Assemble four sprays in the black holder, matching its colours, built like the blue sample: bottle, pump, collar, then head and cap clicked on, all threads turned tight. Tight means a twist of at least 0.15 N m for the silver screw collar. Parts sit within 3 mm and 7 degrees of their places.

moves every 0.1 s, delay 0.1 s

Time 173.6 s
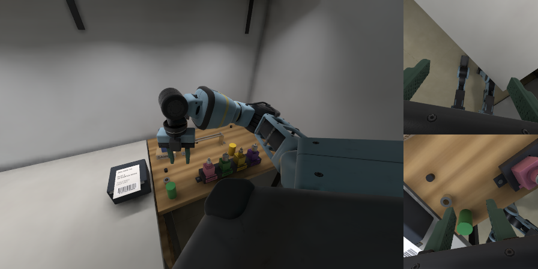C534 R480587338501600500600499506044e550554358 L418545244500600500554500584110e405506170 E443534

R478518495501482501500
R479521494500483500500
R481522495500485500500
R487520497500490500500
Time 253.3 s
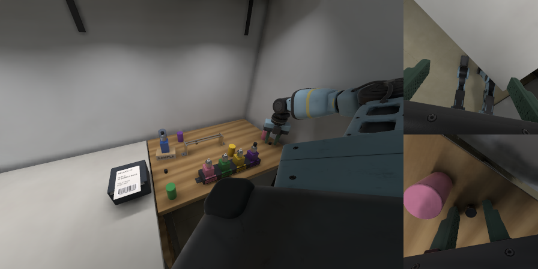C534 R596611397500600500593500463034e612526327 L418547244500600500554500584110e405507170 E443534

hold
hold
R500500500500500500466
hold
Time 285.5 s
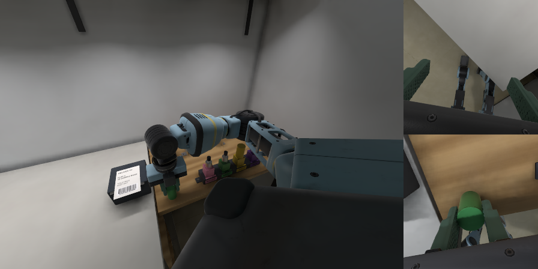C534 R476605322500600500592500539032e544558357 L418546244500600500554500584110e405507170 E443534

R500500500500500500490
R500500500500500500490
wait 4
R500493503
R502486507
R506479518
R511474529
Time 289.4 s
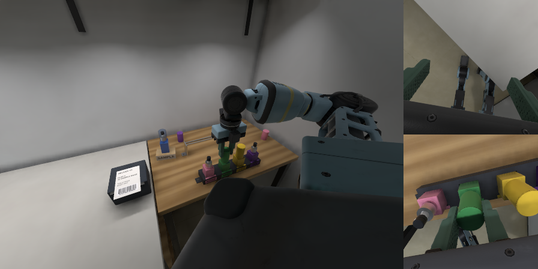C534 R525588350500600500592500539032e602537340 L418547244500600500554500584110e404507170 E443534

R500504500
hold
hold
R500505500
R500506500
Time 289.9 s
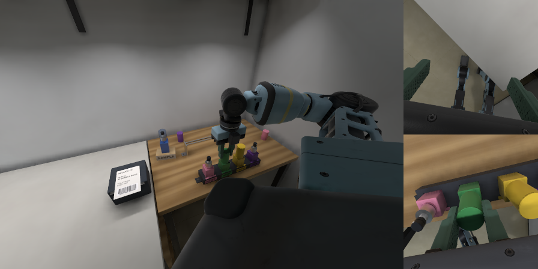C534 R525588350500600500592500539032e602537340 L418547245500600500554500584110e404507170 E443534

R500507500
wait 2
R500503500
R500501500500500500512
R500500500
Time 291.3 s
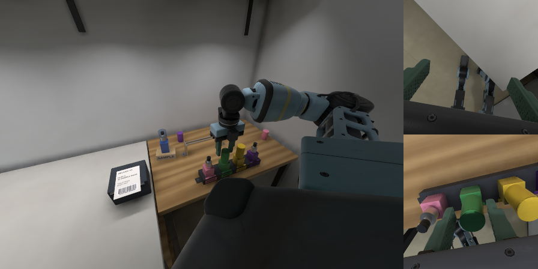C534 R523586355500600500592500539044e598538343 L418547244500600500554500584110e404507170 E443534

R476502544
R471504544
R469506543
R467506541
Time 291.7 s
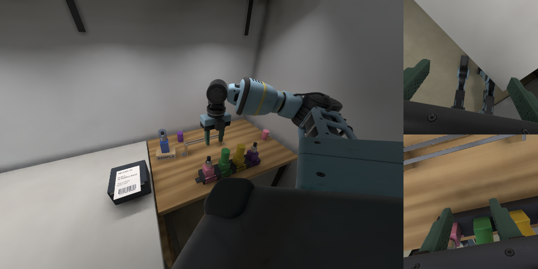C534 R512587373500600500592500539052e583543351 L418547244500600500554500584110e405507170 E443534

R464506539
R461507537e452509514
R460508535e451505511
R458507533501499501500
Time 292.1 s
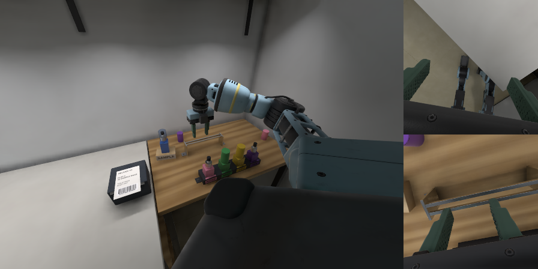C534 R497590389501600499592500539052e563547358 L418547244500600500554500584110e405507170 E443534

R457508530
R458507526
R462506522501500500500
R472504515
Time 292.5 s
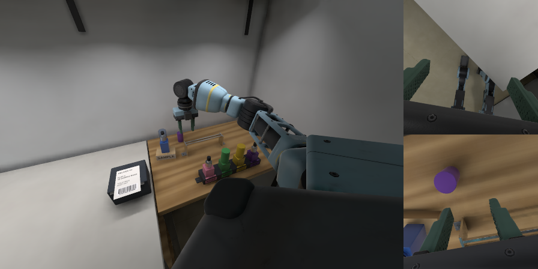C534 R479593401500600499592500539052e539549358 L418546244500600500554500584110e405507170 E443534

R483503509
R492501505
hold
hold
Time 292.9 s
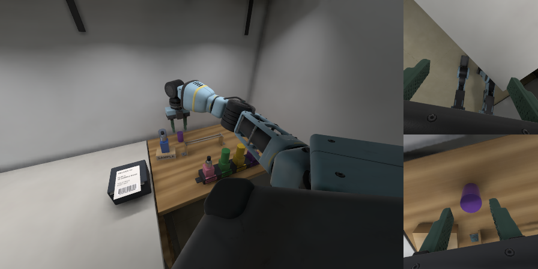C534 R473595405500600500592500539052e532548357 L418546244500600500554500584110e405507170 E443534

hold
R500504500
R500509501
R500515501
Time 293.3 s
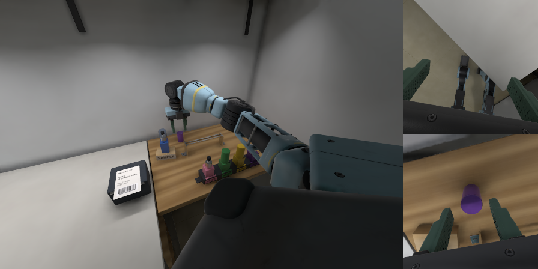C534 R473596405500600500592500539052e533549357 L418546244500600500554500584110e405507170 E443534

R500518501
R500518500
R500514500
R500508500
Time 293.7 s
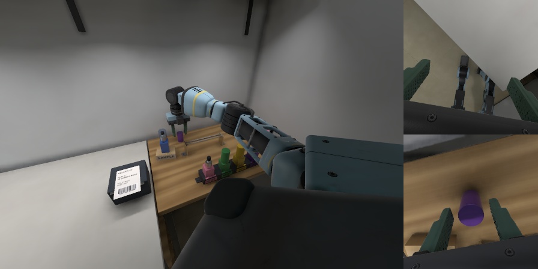C534 R473604405500600500592500539052e533552357 L418546244500600500554500584110e405507170 E443534

R500504500
hold
hold
R500500500500500500460
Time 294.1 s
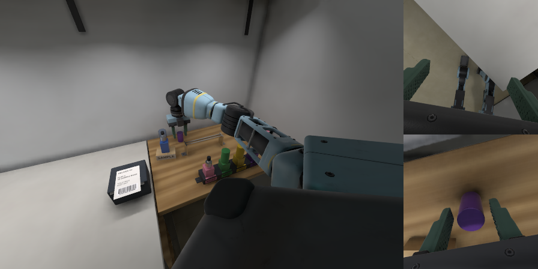C534 R473605405500600500592500539052e533553357 L418546244500600500554500584110e405507170 E443534

R500500500500500500460
R500500500500500500460
R500500500500500500468
hold
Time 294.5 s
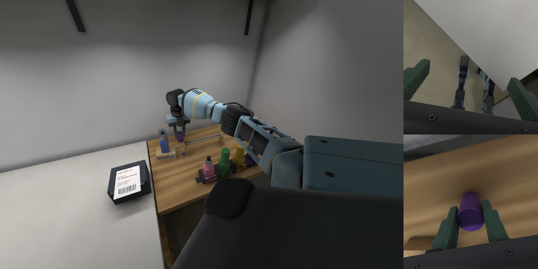C534 R473605405500600500592500539032e533553357 L418546244500600500554500584110e405507170 E443534

hold
R500493500
R503486499e505491502
R512477498
R524471496
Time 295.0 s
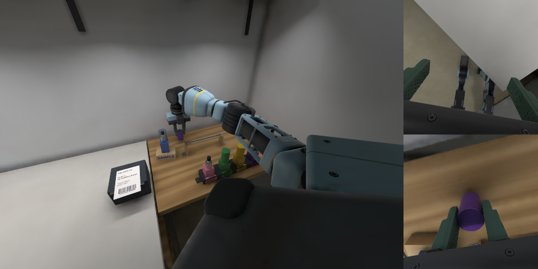C534 R475599405500600500592500539032e536550358 L418546244500600500554500584110e405507170 E443534

R535469494
R543473491
R547477488
R549479487
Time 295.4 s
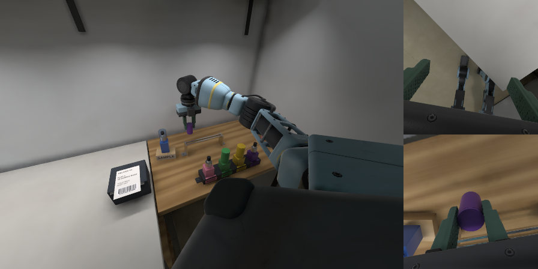C534 R492587401500600501592500539032e555547359 L418546244500600500554500584110e405507170 E443534

R549482485
R549483483
R549485480
R549487478
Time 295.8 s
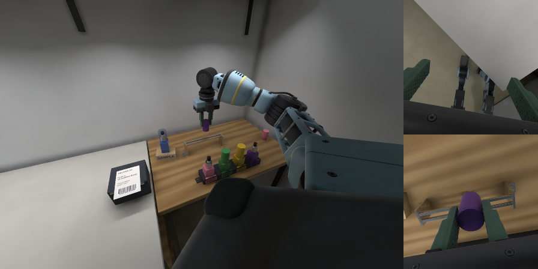C534 R513579394500600501592500539032e577543354 L418546244500600500554500584110e405507170 E443534

R547488477
R547489476
R547490473e546491472
R545491472e543495469
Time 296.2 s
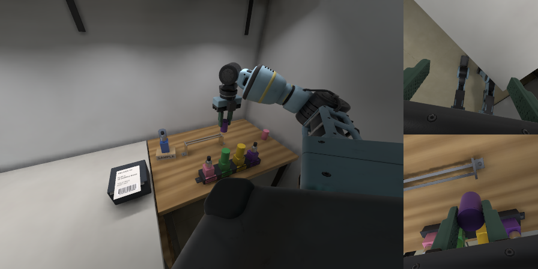C534 R533574383500600501592500539032e597539343 L418546244500600500554500584110e405507170 E443534

R545493470
R543494468
R539496469e535487460
R534499472e530483460
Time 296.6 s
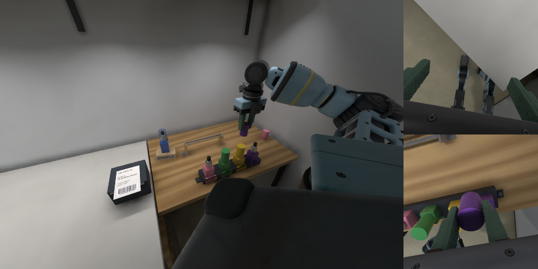C534 R551572370500600500592500539032e613535327 L418546244500600500554500584110e405507170 E443534

R524502480e520484469
R513504488e511490481
R505504495e505495491
hold
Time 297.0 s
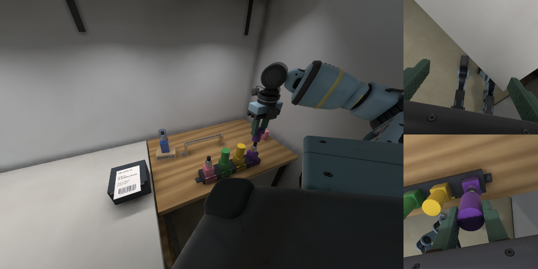C534 R558573364500600500592500539032e619530318 L418546244500600500554500584110e405507170 E443534

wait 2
R500501500
R501503500
R501507500
R500511500
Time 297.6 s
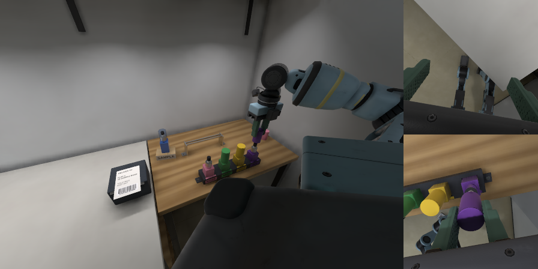C534 R559574364500600500592500539032e620530317 L418546244500600500554500584110e405507170 E443534

R500515500
R500517500
R500518500
R500517500
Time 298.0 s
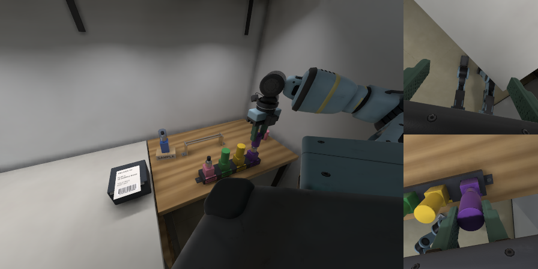C534 R559581364500600500592500539032e620530317 L418546244500600500554500584110e405507170 E443534

R500516500
R500514500
R500511500
R500508500e501504500
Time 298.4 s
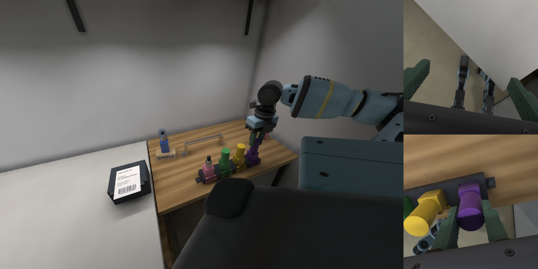C534 R559587364500600500592500539032e620530317 L418546244500600500554500584110e405507170 E443534

R500506500
R500508500
R500507501500500500500
hold
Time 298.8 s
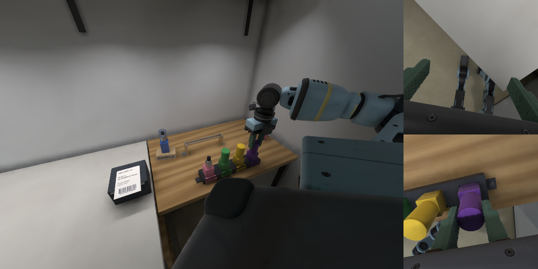C534 R559588364500600500592500539032e620531317 L418547245500600500554500584110e405507171 E443534

hold
R500504501
R500500501500500500512
hold
R500500500
hold
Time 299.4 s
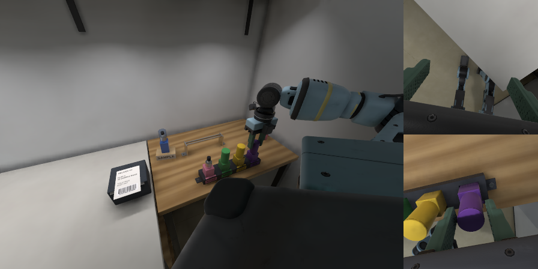C534 R559588364500600500592500539044e620531317 L418547244500600500554500584110e405507170 E443534

R500498500
R500493500
R501486501
R503479504500503500500
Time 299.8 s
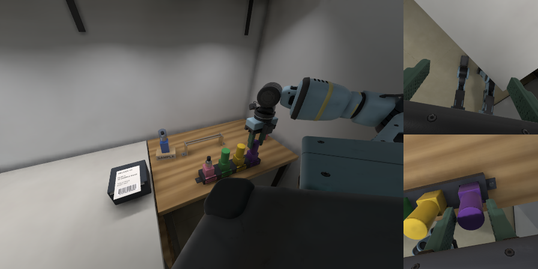C534 R559586364500600500592500539044e620531316 L418547244500600500554500584110e405507170 E443534

R506475509500506500508
R511479516500511500500e498500503
R516487522500515500500e498502504
R520495527500517500500
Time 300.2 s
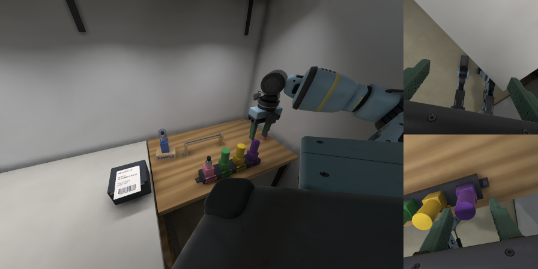C534 R562577369500600500596500528052e620530318 L418546244500600500554500584110e405507170 E443534

R521501528500518500500
R521505529500519500500
R521507529500519500500
R521509529500519500500
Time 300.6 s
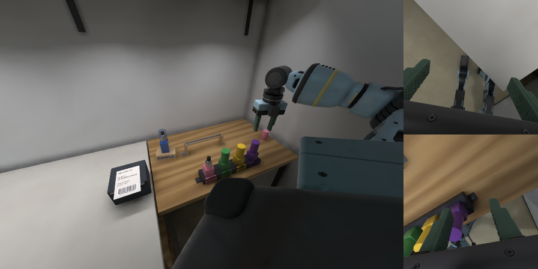C534 R571577381500600500600500500052e618529320 L418547244500600500554500584110e405507170 E443534

R521511529500519499500e493504511
R521513529501519499500
R520514529501519500500
R521515529500519500500
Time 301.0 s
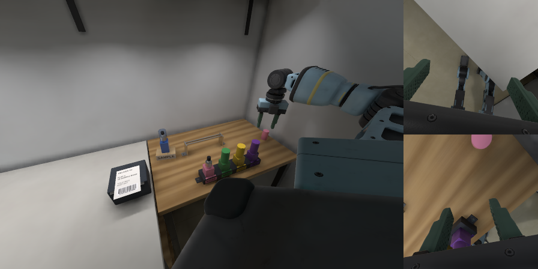C534 R581582394500600500596500472052e615531325 L418546244500600500554500584110e405507170 E443534

R521517529500518500500
R519519527501517500500
R517519524501516500500
R512517517501512499500
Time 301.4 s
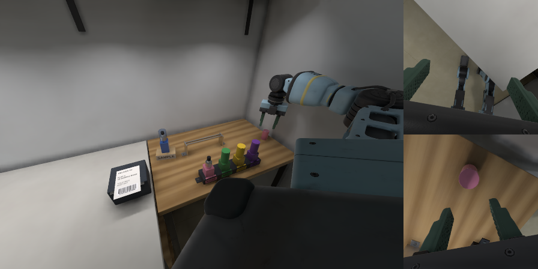C534 R589590406500600500585500447052e609533332 L418546244500600500554500584110e405507170 E443534

R507513510500506499500
R503507505500502500500
hold
hold
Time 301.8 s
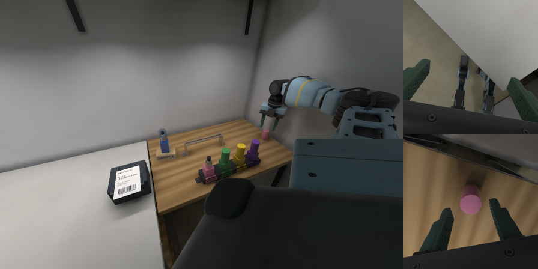C534 R592594410500600500580500440052e607534334 L418546244500600500554500584110e405507170 E443534

hold
R500504500
R500509500
R500515500
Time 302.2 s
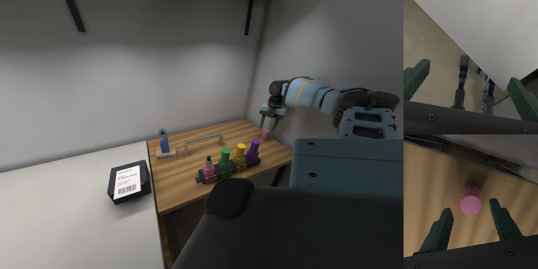C534 R592596409500600500580500440052e607534334 L418546244500600500554500584110e405507170 E443534

R500518500
R500517500
R500514500
R500509500
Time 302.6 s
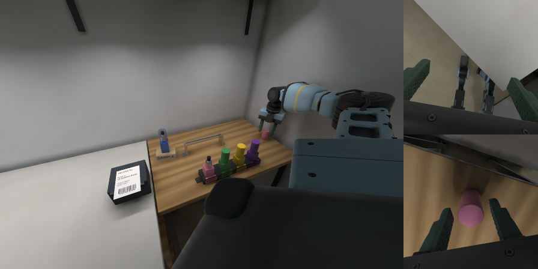C534 R592603409500600500580500440052e607535335 L418546244500600500554500584110e405507170 E443534

R500504500
R500501500
R500500500500500500460
R500500500500500500460
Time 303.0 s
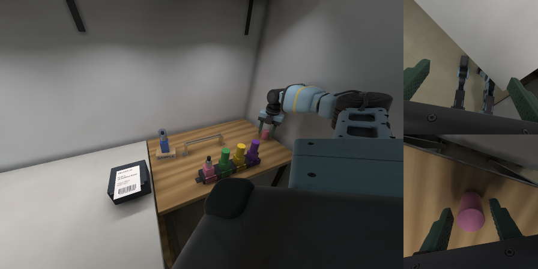C534 R592604409500600500580500440048e607535335 L418546244500600500554500584110e405507170 E443534

R500500500500500500460
R500500500500500500467
hold
hold
R498494500
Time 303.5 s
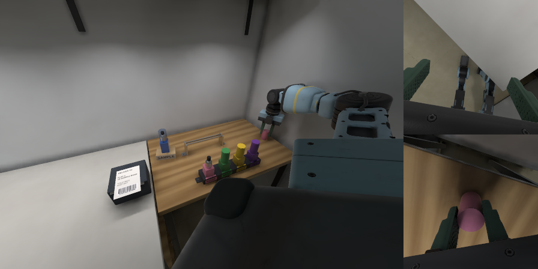C534 R592604409500600500580500440032e607535335 L418546244500600500554500584110e405507170 E443534

R495488499500499500500
R485482496500496500500e502499498
R472479494500493500500e501501499
R461478491500490500500
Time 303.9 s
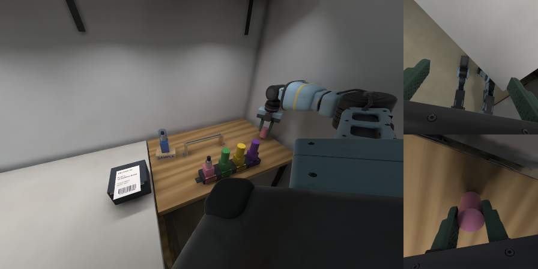C534 R586597408500600500583500445032e607535334 L418546244500600500554500584110e405507170 E443534

R454480487500488500500
R451481484500487500500
R452482482500486500500
R453483479500486500500
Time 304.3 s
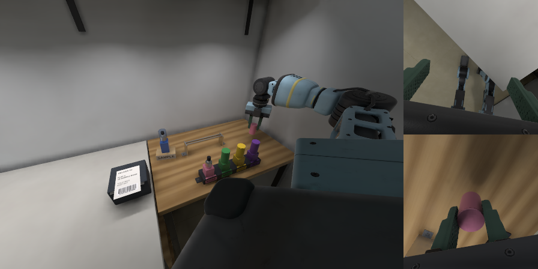C534 R565589402500600501592500462032e606535336 L418546244500600500554500584110e405507170 E443534

R454484477499486500500
R454485474499485500500
R456486471500485500500
R457486468500485501500e489507510
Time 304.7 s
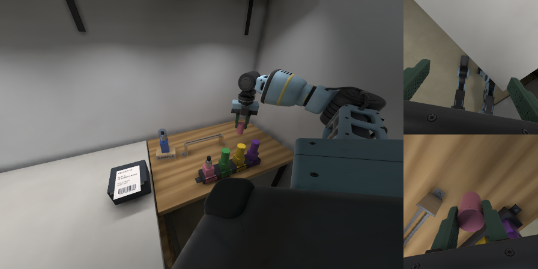C534 R546582391501600501599499483032e602535339 L418546244500600500554500584110e405507170 E443534

R459486466499485501500
R462487464499485500500
R464489462500486500500
R466489459500486500500
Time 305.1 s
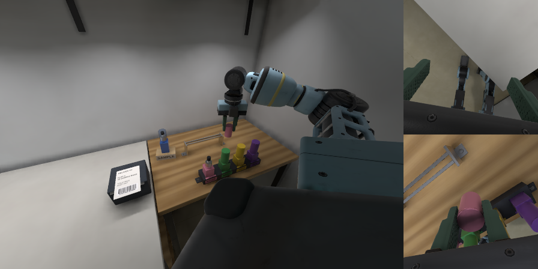C534 R529577375500600501600500505032e597538343 L418546244500600500554500584110e405507170 E443534

R468490457499485500500
R471491456499485500500
R473492454500486500500
R476494456500487500500
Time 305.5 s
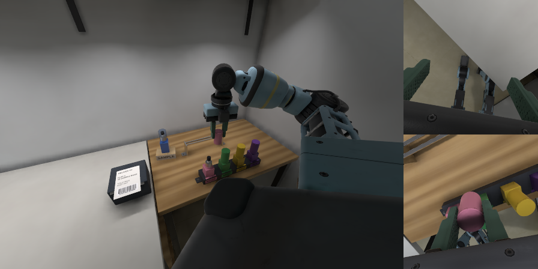C534 R515572356500600501596500527032e589540348 L418546244500600500554500584110e405507170 E443534

R480497460499489500500
R487501471499492500500
R493503483499495500500
R497503492
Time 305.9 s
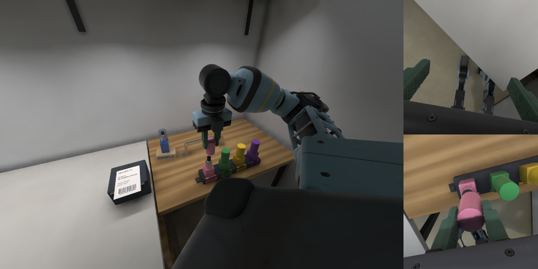C534 R509572343500600501592500539032e582542352 L418546244500600500554500584110e405507170 E443534

hold
hold
hold
R499502501
R498504501
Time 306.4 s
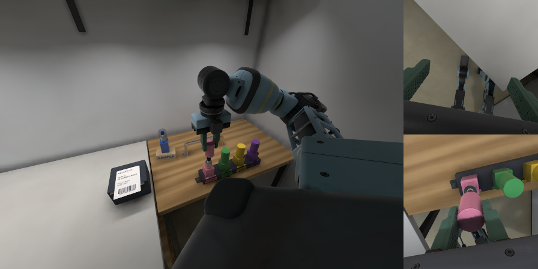C534 R509573342500600500592500539032e582542352 L418546244500600500554500584110e405507170 E443534

R499507501
R500511500
R500515500
R500518500
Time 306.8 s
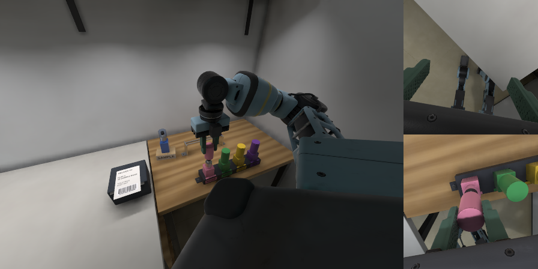C534 R509578343500600500592500539032e583542352 L418546244500600500554500584110e405507170 E443534

R500519500
R500518500
R500516500
R500514500
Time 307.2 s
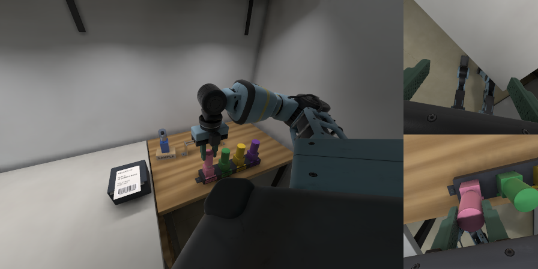C534 R509585343500600500592500539032e584543351 L418546244500600500554500584110e405507170 E443534

R500511500
R500509500
R499507500
R499507500
